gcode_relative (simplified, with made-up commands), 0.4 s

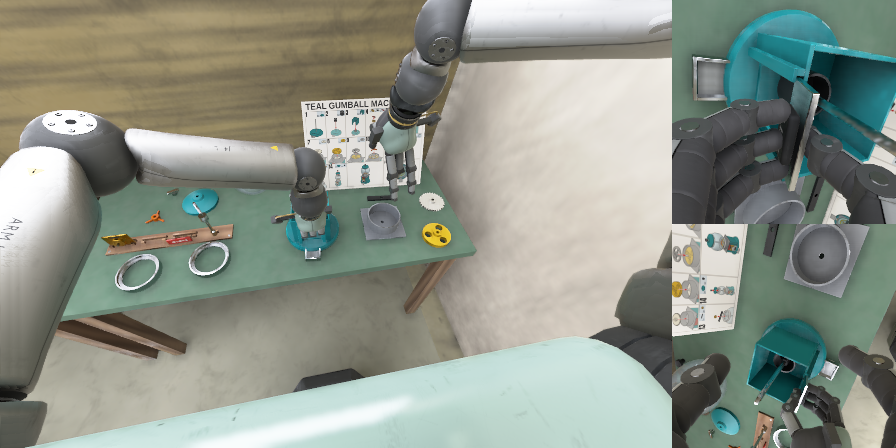R 590 -207 336, 34 2 -94, -91 -25 -34, 78, tips 0 -49 145, 23 102 129, 0 47 147, -23 102 129. L 577 -18 147, 44 0 -90, 90 0 44, 7, tips 0 17 147, 23 -5 141, 0 -8 142, -23 -2 139. Base. Camera 126 -13 727, 59 -10 -80, -17 -99 0

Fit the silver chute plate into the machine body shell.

T1 G91 G1 X0.0 Y0.0 Z0.0 A0.0 B0.0 C0.0 S78.5
T2 G91 G1 X6.7 Y1.5 Z-2.3 A0.9 B9.9 C-0.2 S0.0
